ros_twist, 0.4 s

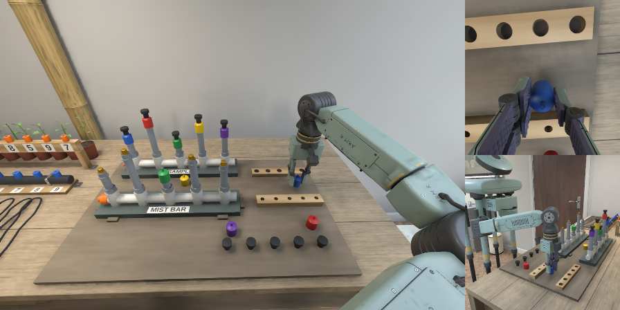R 716 -212 59, 0 0 -100, -6 -100 0, 27. Base. Head 0 35. Camera 244 0 488, 82 0 -58, 0 -100 0

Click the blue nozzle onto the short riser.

twist: {linear: {x: 0.001, y: 0.244, z: 0.076}, angular: {x: -0.01, y: 0.00, z: 0.02}}
gripper: {position: 0.016}
cmd_vel: {linear: {x: 0.000, y: 0.000}, angular: {z: 0.000}}
head: {pan: 0.00, tilt: 0.00}
